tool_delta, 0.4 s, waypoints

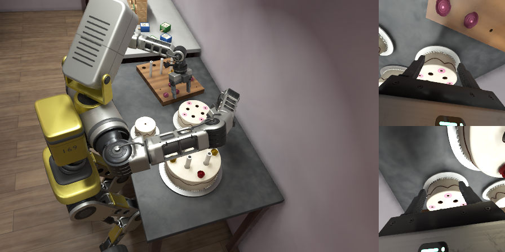R 240 942 873, -16 97 20, -77 0 -64, 80. L 93 942 1053, 17 97 -20, 77 0 64, 80. Base. Camera 1062, 11 74 66, 99 -14 0

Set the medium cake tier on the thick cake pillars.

R525500600500500501500 L525499600 B500500500
